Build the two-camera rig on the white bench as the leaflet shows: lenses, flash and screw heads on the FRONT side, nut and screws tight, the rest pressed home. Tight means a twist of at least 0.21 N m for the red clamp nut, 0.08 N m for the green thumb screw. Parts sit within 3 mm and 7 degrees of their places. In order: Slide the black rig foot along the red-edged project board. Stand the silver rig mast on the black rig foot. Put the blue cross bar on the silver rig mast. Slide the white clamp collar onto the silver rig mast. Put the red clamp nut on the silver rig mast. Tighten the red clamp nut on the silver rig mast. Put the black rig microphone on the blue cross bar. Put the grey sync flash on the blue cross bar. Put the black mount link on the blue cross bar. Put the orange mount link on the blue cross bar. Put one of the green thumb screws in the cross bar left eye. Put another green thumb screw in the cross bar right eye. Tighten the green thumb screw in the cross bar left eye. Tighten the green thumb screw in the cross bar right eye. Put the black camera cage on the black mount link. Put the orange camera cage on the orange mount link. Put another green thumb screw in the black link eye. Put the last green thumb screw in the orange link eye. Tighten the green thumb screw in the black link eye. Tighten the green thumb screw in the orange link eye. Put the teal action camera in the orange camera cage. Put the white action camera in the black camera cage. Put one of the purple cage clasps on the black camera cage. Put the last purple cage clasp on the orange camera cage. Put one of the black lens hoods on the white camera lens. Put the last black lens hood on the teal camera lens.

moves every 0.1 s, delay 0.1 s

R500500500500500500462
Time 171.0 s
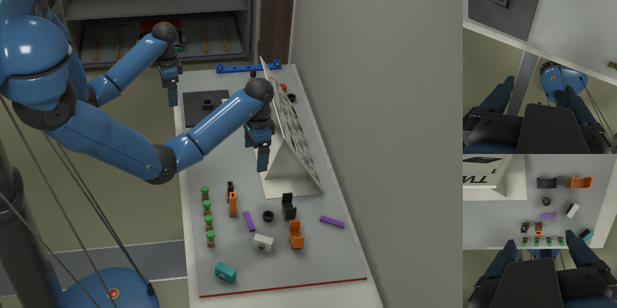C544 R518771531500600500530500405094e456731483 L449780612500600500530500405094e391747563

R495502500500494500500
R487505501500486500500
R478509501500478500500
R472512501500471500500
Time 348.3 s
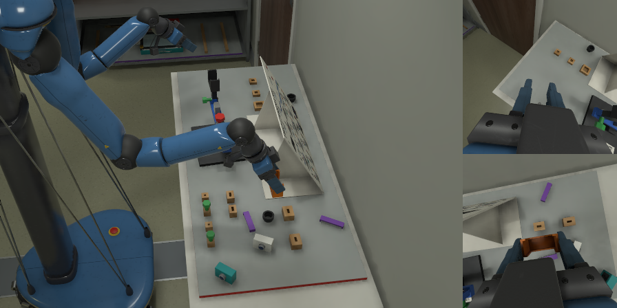C544 R533788527548588507515500401064e430757523 L463781688557573538555500416031e367767626

R470475550
R470476551501499501500
R470477551500498501500
R470477551
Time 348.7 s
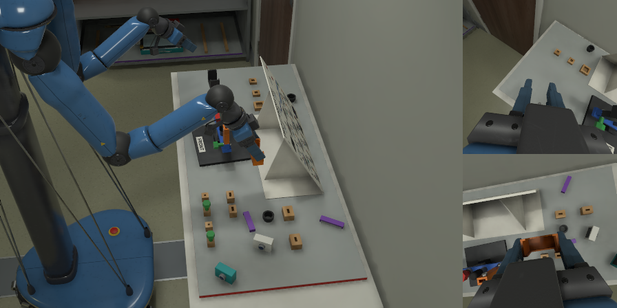C544 R519776548548588508517500401064e422761530 L463781688557573538555500416031e367767626

R469479551
R468481552501499501500
R470485551501498501500
R476495542500498500500
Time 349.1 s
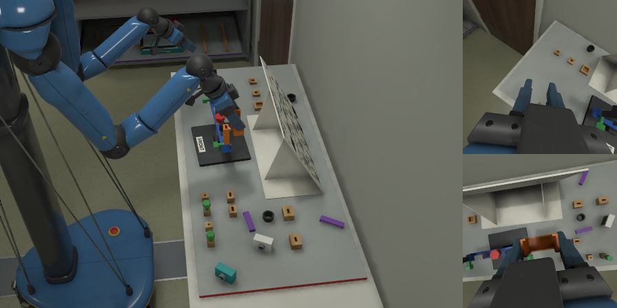C544 R504767570547588509518500402064e418761537 L463781688557573538555500416031e367767626

R482505531
R491512518
R499514507
R501510502
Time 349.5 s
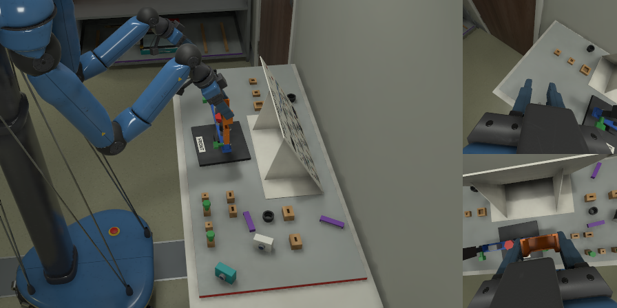C544 R498769581547588509519500402064e415762541 L463781688557573538555500416031e367767626

hold
hold
hold
hold
R501506502500499500500
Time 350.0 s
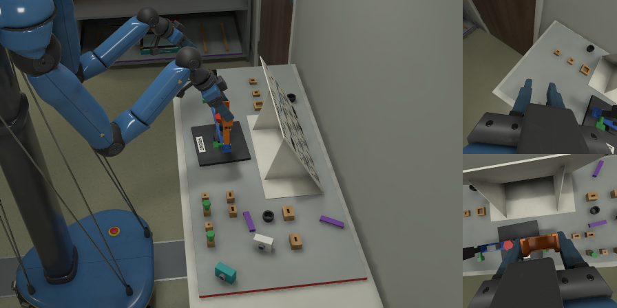C544 R498770581547588510520500402064e414762540 L463781688557573538555500416031e367767626

R501511502500498501500
R501514501
R501514501
R501514501
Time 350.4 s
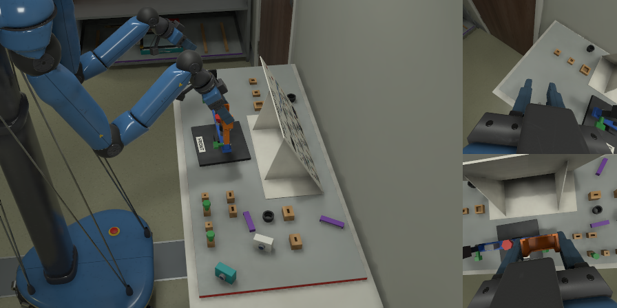C544 R498774581546588510521500402064e413763539 L463781688557573538555500416031e367767626

R501513502
R500509502
hold
hold
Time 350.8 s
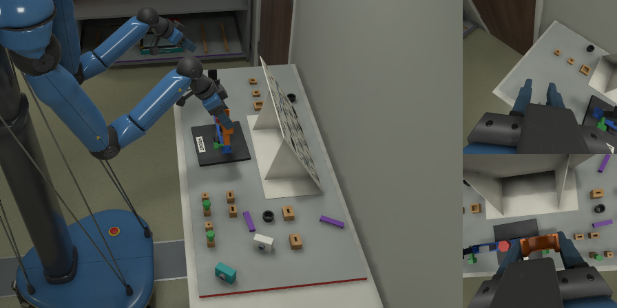C544 R498779581547588510521500402064e411763538 L463781688558573538555500416031e367767626

hold
R501501502500500500500
hold
hold
hold
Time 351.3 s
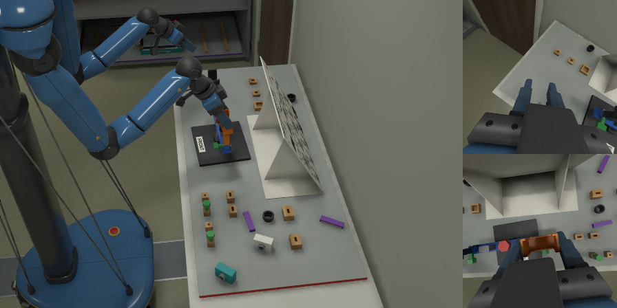C544 R498778581547588510521500402064e410763538 L463781688557573538555500416031e367767626

R501501501500500500500
hold
hold
hold
R501501502500500500510
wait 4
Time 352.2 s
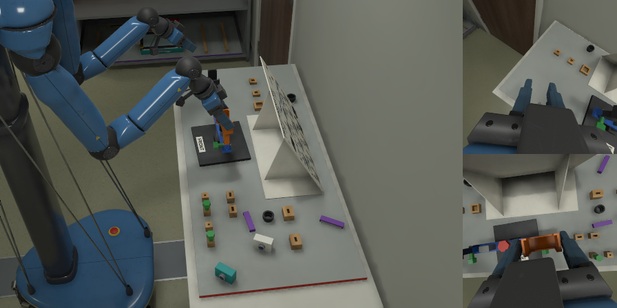C544 R497778581547587510521500402074e410764538 L463781688557573538555500416031e367767626

R501501501
R500499500 L501501501500500500507
R494490499500500501500
R488482498
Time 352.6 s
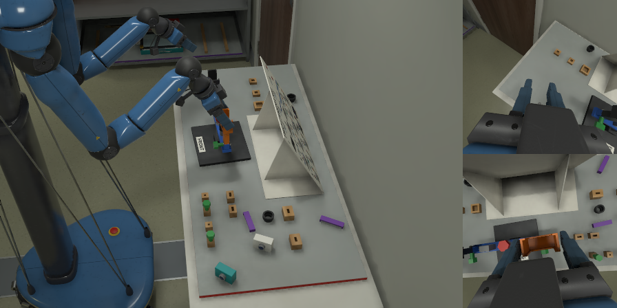C544 R497778581547588510521500402074e410764538 L463781688558573538555500416031e367767626

R482481494500500502500
R478488487499500504500
R479506474498501509500
R484525464498502513463
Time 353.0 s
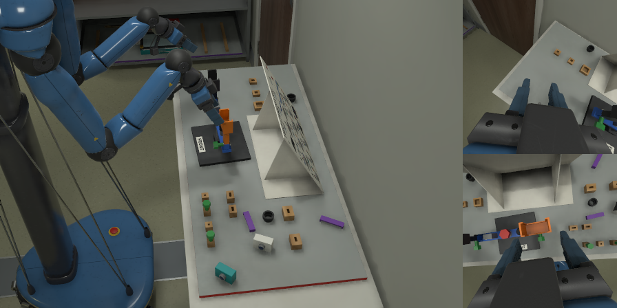C544 R488771576543590510521500402074e409764537 L463781688558573538555500416038e367767626

R496537461497503514500
R509543461497503515500
R519544465497502515500
R524543468497502513500
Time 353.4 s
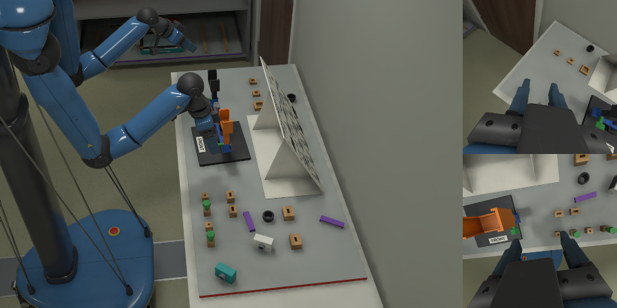C544 R488787558523597505517501402067e407765532 L463781688558573538555500416038e367767626

R525542469497502512500
R524541472497502512500
R518535479498502509500
R511527486498501506500
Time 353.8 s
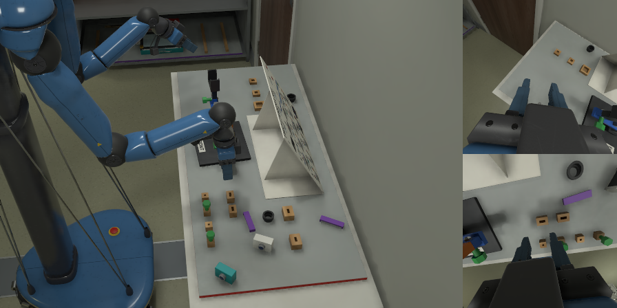C544 R498805545504600501514501401037e418762530 L463781688558573538555500416038e367767626

R505515494
hold
hold
hold
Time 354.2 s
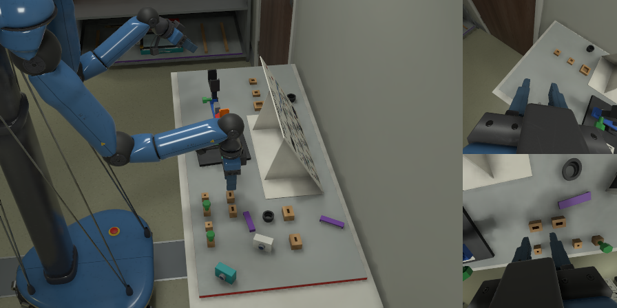C544 R500811542500600500514500401037e422761530 L463781688558573538555500416038e367767626

R501501501
hold
hold
hold
B500499500
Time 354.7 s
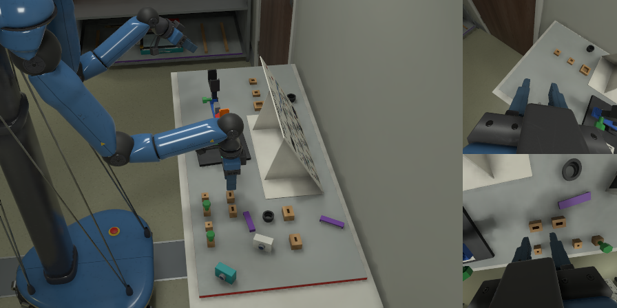C544 R500811542500600500514500401037e422761530 L463781688558573538555500416038e367767626

L501502501 B497495500
B493487500
B489477500
B485470500
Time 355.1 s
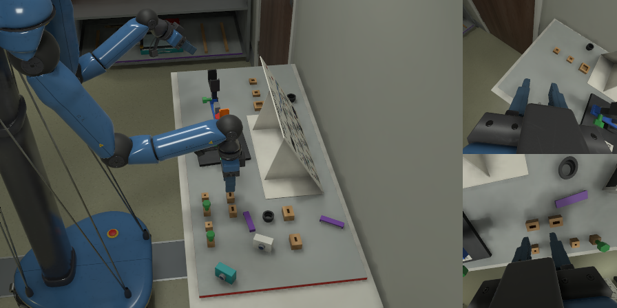C544 R498811539500600499514499401037e421761527 L462782685557573537555500416038e366767623

B482464500
B480460500
B480458501
B480459501
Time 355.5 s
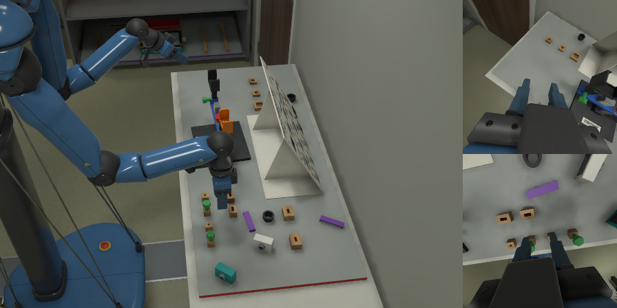C544 R492811520500600500514500401037e415761511 L456781666558573538555500416038e361767607

B481462500
B483466500
B486471500
B490479500
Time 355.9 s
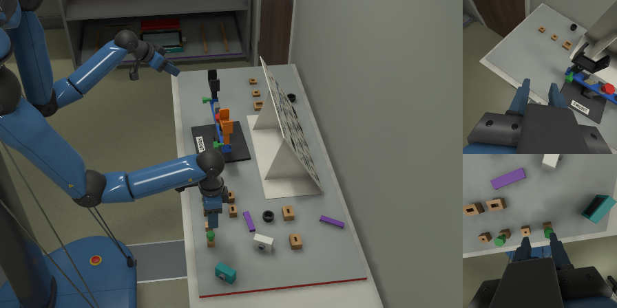C544 R486810503500600500514500401037e409761493 L450781649558572538555500416038e355767589

B494489500
hold
hold
hold
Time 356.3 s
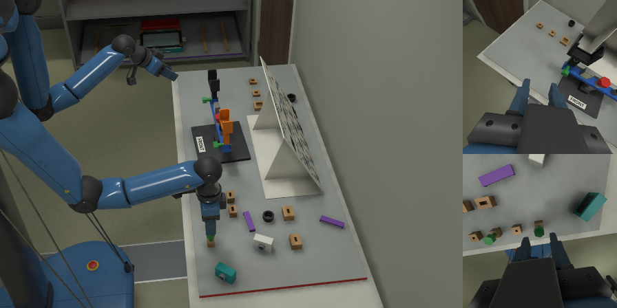C544 R485811500500600500514500401037e407761486 L449782645557573538555500416038e352767582

hold
R500500498
hold
hold
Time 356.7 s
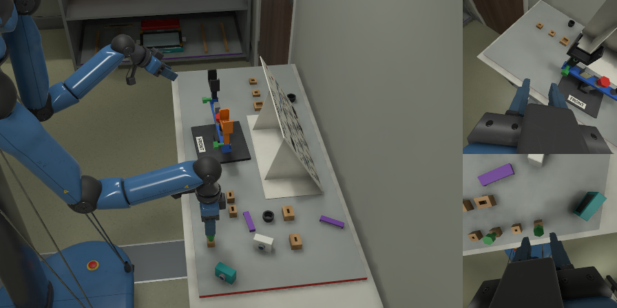C544 R485811499500600500514500401037e407761486 L448781645557573538555500416038e352767583

hold
hold
hold
L505502482501506503500
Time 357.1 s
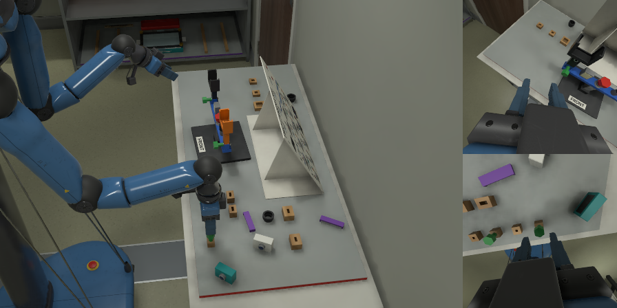C544 R485811500500600499514499401037e407761486 L448782645557573538555500416038e352767583

L511506464501512507500
L515509452501516509500
L517510445502519511500
L517511441502520512500
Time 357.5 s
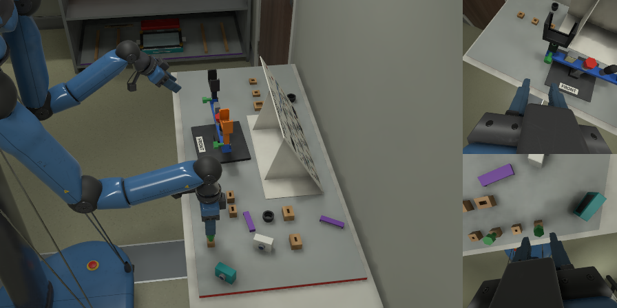C544 R485811499500600500514500401037e407761486 L454785629556578528538507408038e351767584

L517511440501520512500
L518511440501521512500
L517510440501521511500
L517511441501520511500
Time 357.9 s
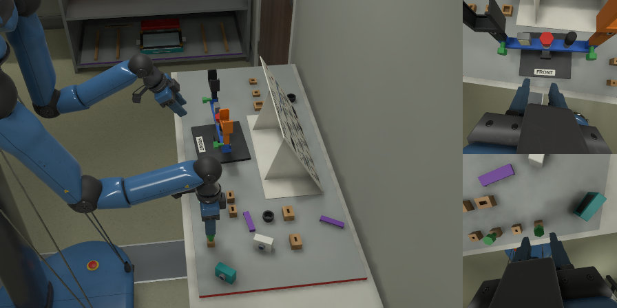C544 R485811499500600499514499401037e407761486 L461789602547587515506514401038e358768587

L517511441501520512500
L517511441501521512500
L516511441501521512500
L516512441502520512500
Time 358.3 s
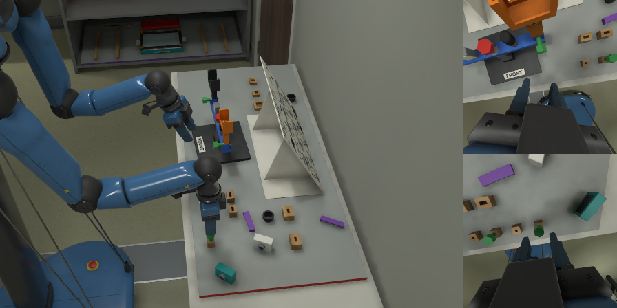C544 R485811499500600499514499401037e407761486 L469794577534594505473515405038e372767586

L516512442502520512500
L516512443501521512500
L516513443501521512500
L515516444501521512500
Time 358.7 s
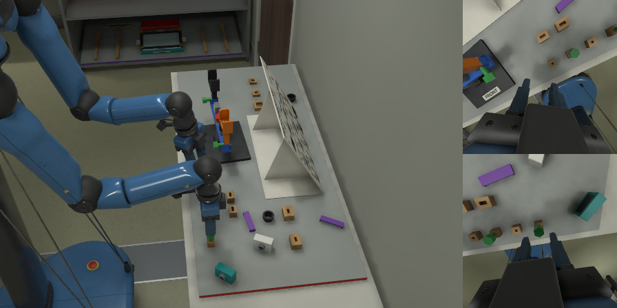C544 R485811499500600499514499401037e407761486 L476800551517599501443510418038e389762577

L514518448501521512500
L510520461501516509500
L506519475500511506500
L503512488
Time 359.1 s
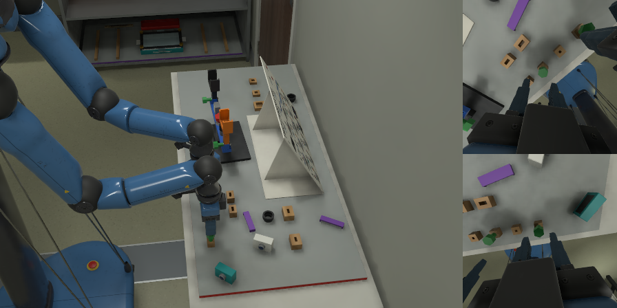C544 R485811499500600500514500401037e407761486 L481810530500600501421500438038e408750564

hold
hold
hold
hold
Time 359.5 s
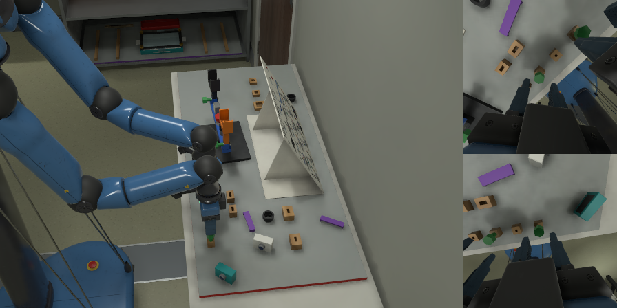C544 R485811499500600500514500401037e407761486 L481810529500600500421500439038e409749563

hold
L500499499
hold
L499499499
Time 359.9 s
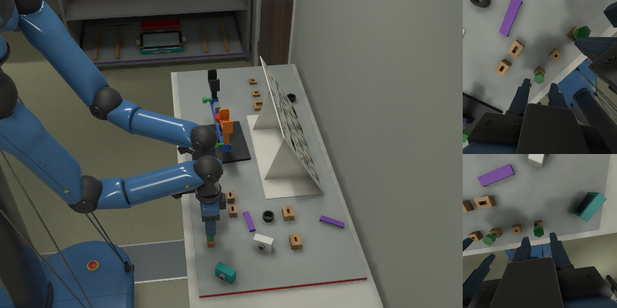C544 R485811499500600500514500401037e407761486 L481810529500600500421500439038e409749564

hold
hold
hold
R500513501 L501513502500501500500
R501526502501500500500 L501527503
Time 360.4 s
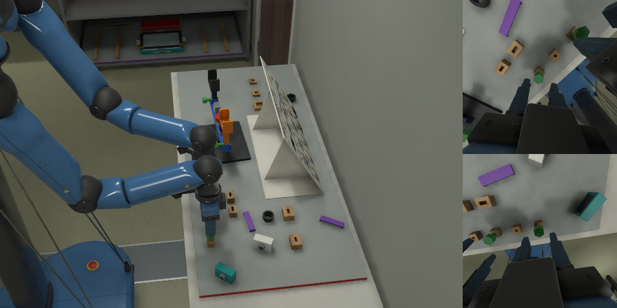C544 R485811499500600500514500401037e407761486 L481810529500600500421500439038e409749563

R500528501 L500529502
R500521500 L500522500
R500512500 L500512500
hold
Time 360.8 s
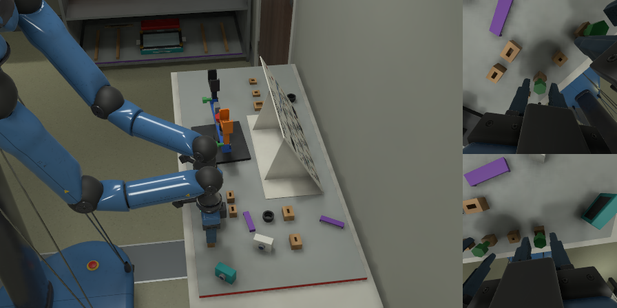C544 R485822500500600500514500401037e406761486 L482822530500600500420500439038e410748563

hold
R499499500500500500472 L499500500500500500472
hold
hold
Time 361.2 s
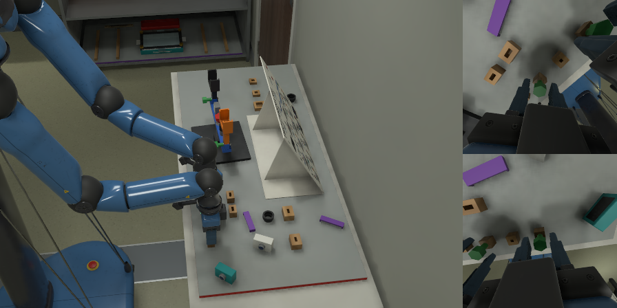C544 R485823500500600500514500401037e407761486 L481822530500600500420500439038e410748563

hold
hold
hold
hold
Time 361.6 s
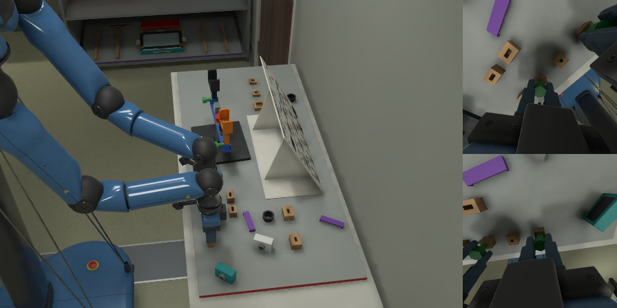C544 R485823500500600500514500401021e406761486 L481823530500600500420500439021e410748563

hold
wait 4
R499498499
hold
hold
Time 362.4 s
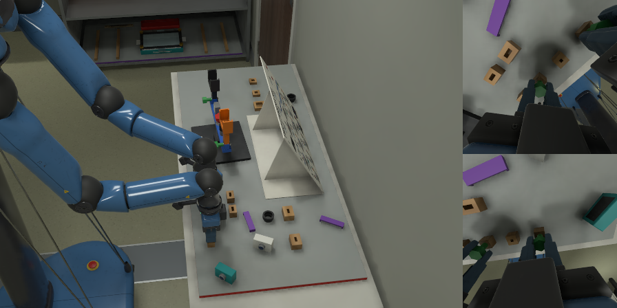C544 R485822500500600500514500401020e406761486 L481823530500600500420500439020e410748563

L500489500
L500478501500499500500
L499475504499496500500
R499498499 L498477508496491500500
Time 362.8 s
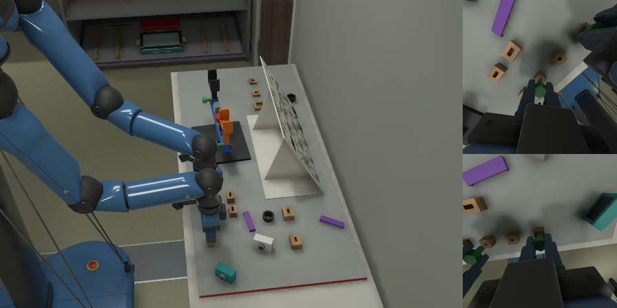C544 R485822500500600501514501401020e406761486 L481818530500600500421500439020e409749564

R499489499 L495481514490482502500
R499480500499500500500 L493486519486472502500
R498475503497497499500 L493489522484468503500
R497473507496492498500 L493491523483468504500
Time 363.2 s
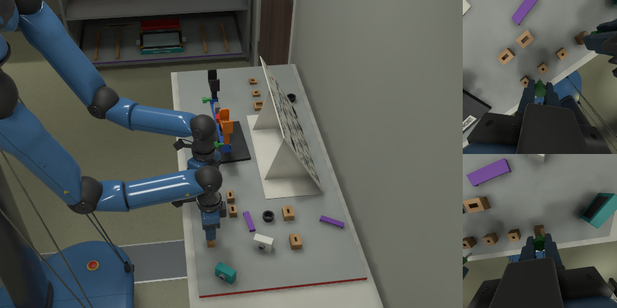C544 R485818500500600500514500401020e406761486 L480810536501599487440490421020e404754571

R497478512491483496500 L493493523483468505500
R497484517486474495500 L494494522483468506500
R496487520484469495500 L495494523483468506500
R496489520484469496500 L495494523483469507500
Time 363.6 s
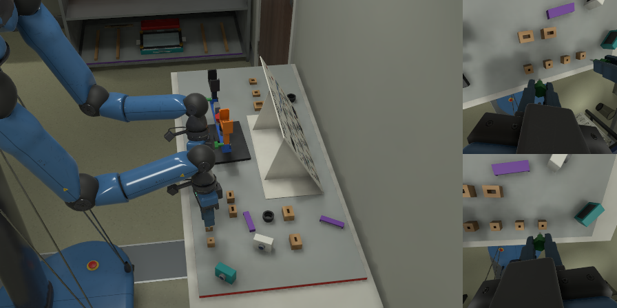C544 R484809504507599488538486408020e404762489 L477806546506593463485464408020e395760581

R496491520483470496500 L495494523482469508500
R496492520483470497500 L495495523482469508500
R496492520482470498500 L495495523482470509500
R497492520482470498500 L495495523481471509500
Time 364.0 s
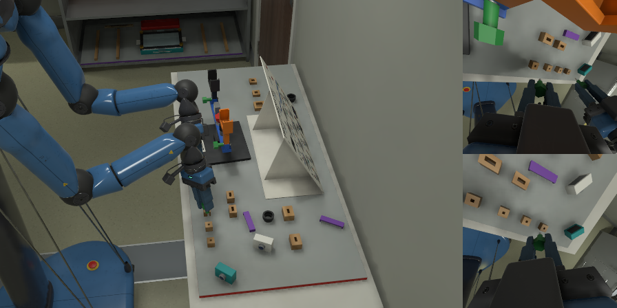C544 R482804513523593470573463442020e399763494 L475804556519581445533442425020e384764587

R497493520481470499500 L496495524481471510500
R497494521480471499500 L496495524480472510500
R497494521479472500500 L496495524479472510500
R497493521479472500500 L497495524479473510500
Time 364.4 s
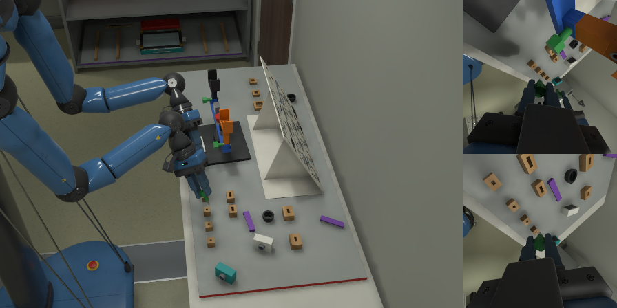C544 R481801523541581458587452493020e394763498 L473801567534567434567434467020e374766590

R497493521478473500500 L497495525478473511500
R498493521478473500500 L496495525477474511500
R498494521477474500500 L496495525477475510500
R497494521476474500500 L497495525476475510500
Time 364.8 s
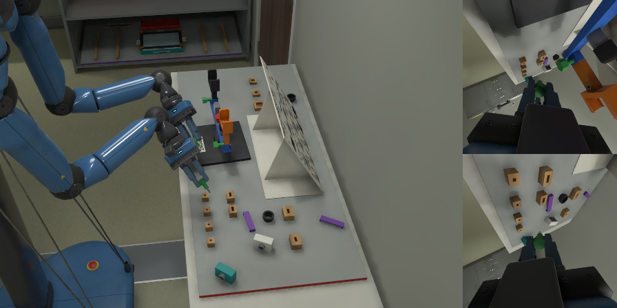C544 R480798532560566455580459545020e391764500 L471799578552551432581444520020e366767590

R497494522476475500500 L497496525475476510500
R497494522475476500500 L497496526474477509500
R498494522474476499500 L497496526474477509500
R498494523474477499500 L497496526473477509500
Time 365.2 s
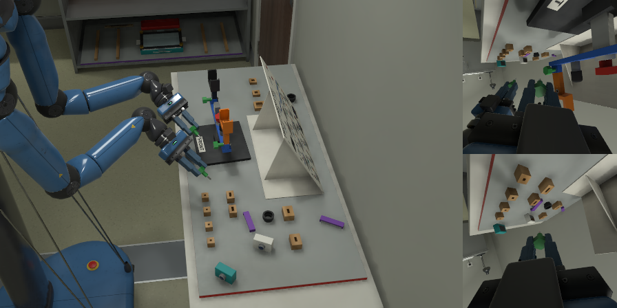C544 R478796542576550459555484582020e387764501 L470797589570535438571473565020e359768587

R498494523473478498500 L497495527472478507500
R498493523473478497500 L497496527472479507500
R498494523472479497500 L497497527471480506500
R498495523472479497500 L497497527470480505500
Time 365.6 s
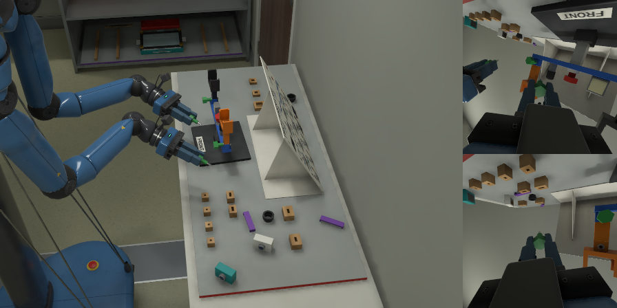C544 R478793552590532471523521595020e385765501 L469795601585522452545515588020e354767584

R498495522471480496500 L498496527470480505500
R498494522471481494500 L498496526470481504500
R499494523471481493500 L497497527469481502500
R499495523471482493500 L497497527469482501500
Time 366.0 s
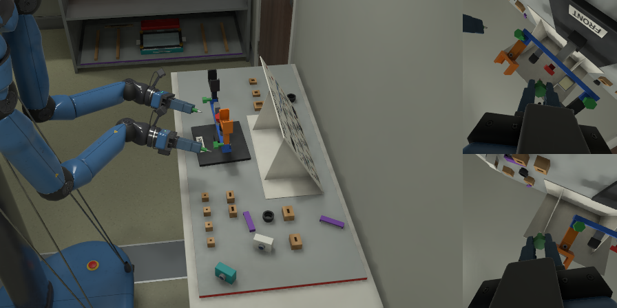C544 R477791562598517488499561579020e383765500 L468794613595511472517558580020e351767581

R500496523471483492500 L498497527469482500500
R503496522472483491500 L499498526468482499500
R506496519475486491500 L500498526468483497500
R509497515481489492500 L501498525469484496500
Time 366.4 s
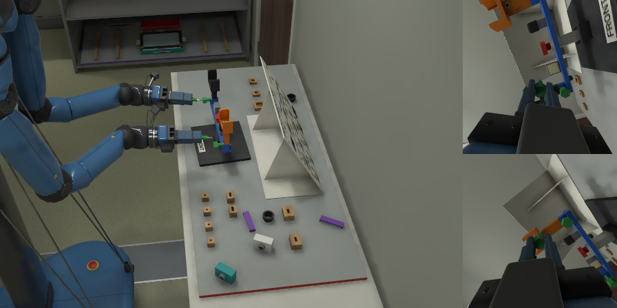C544 R477789573599504510492590544020e382765498 L467793625600503496499589545020e349767579

R513498510490494496500 L504498522473486496500
R514500505497498499500 L508499518478488497500
R509499502 L512499512487493498500
L514499506
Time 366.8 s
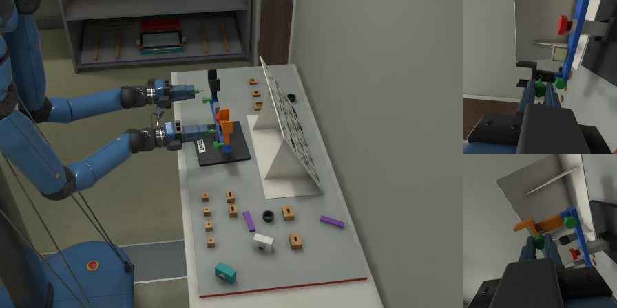C544 R482788577598500520495597526020e385765500 L469792635599500517499600504020e349767580

L509500502
hold
hold
hold
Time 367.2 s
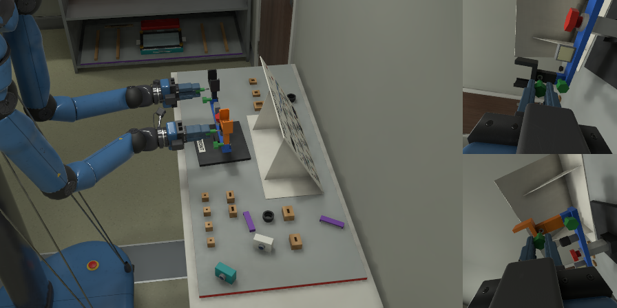C544 R483788577598500520495596526020e385765500 L473792637598500519500600500020e352767583

R500500500
hold
L499499500
hold
hold
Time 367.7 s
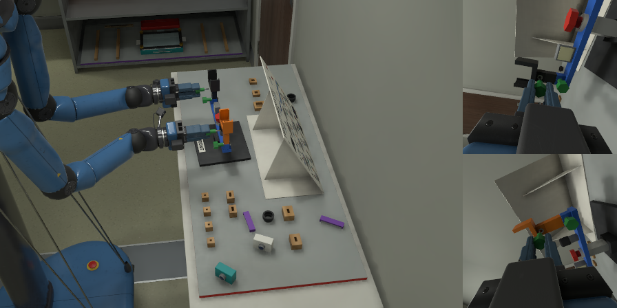C544 R483788577598500520495596526020e385765500 L472792637598500519500600500020e352767582

hold
R504500502500499500500 L504500501
R507501504500498500500 L509501502
R510501504 L511501502500499500500
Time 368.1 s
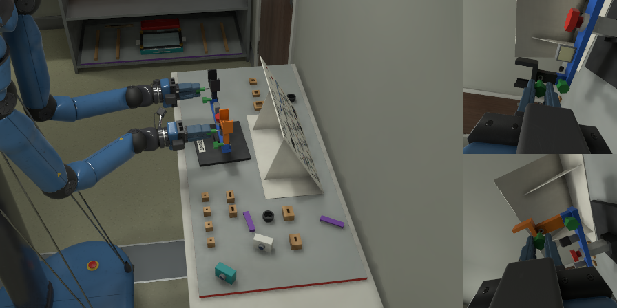C544 R484788578598500521495596526020e386764501 L473792637598500519500600501020e352767583

R511501503500499500500 L510500502
R510500503 L510500502
R508500502 L508500502
R505499501 L505499501
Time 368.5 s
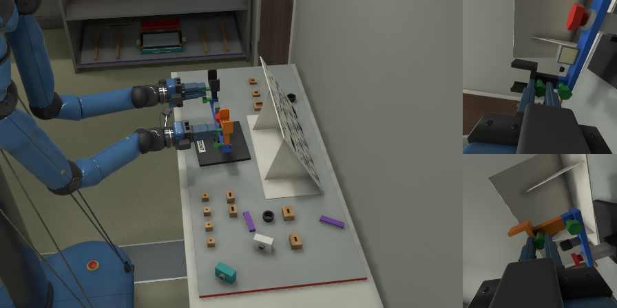C544 R489788579597500522494597526020e388763503 L478792638598500520500600501020e356768585

hold
hold
R501500500522500505500 L501500500523500504500
R501499500545500510500 L501500500546500509500
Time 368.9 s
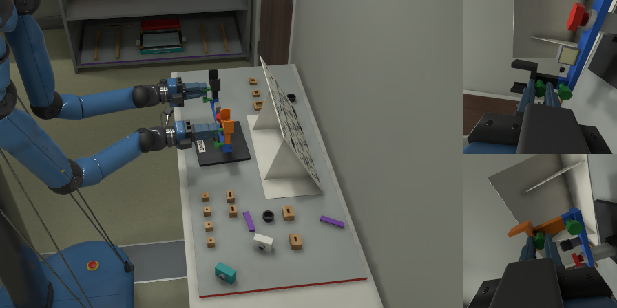C544 R489788580598500522493595530020e389763504 L479792638598500520499600505020e357768586

R501499500553500512500 L501500501554500511500
R501500500553500512500 L501500501555500511500
R501500499553500511500 L501500501555500511500
R501500499553500512500 L501500500554500511500
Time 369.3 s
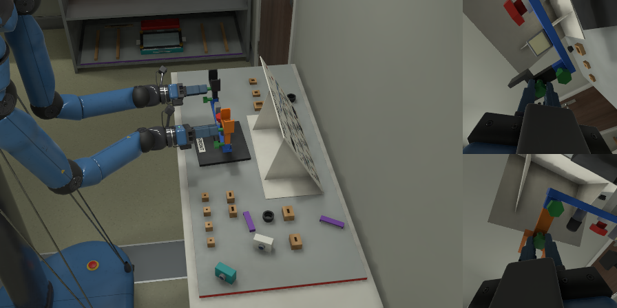C544 R489788579598500522480543588020e389763504 L479792638598500520485563576020e357768586

R501500499554500512500 L501500500554500511500
R501500500554500512500 L501500501555500511500
R501500500553500512500 L501500501554501511500
R501500500553500512500 L501500501554500511500
